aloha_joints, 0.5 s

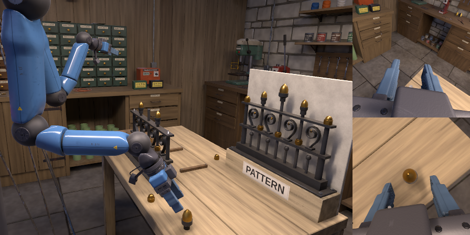R joints 27 -10 100 -2 -56 3, 447 -413 101, 49 -28 -83, -49 -87 1, 64. L joints 34 9 141 -1 -77 0, 493 496 525, 79 54 -29, 57 -82 0, 40. Torso joints 780. Base. Camera 76 -1082 573, 45 85 -25, 89 -46 3
[0.591, 0.164, 2.459, -0.012, -1.344, 0.006, 0.43, 0.478, -0.175, 1.753, -0.034, -0.981, 0.047, 0.68, 0.780, 0.000, 0.000, 0.000]

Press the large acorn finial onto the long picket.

[0.591, 0.164, 2.459, -0.012, -1.345, 0.006, 0.43, 0.464, -0.112, 1.574, -0.047, -0.866, 0.070, 0.68, 0.780, 0.000, 0.000, 0.000]
